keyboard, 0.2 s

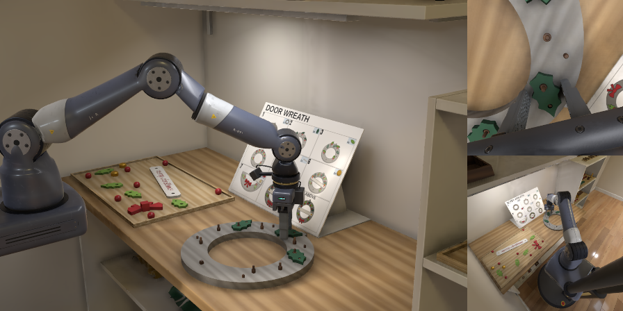R 116 627 1342, 0 100 0, 25 0 97, 46. Base. Camera 1460, -1 30 95, 100 3 0

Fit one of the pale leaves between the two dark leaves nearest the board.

> r9 w1 z8
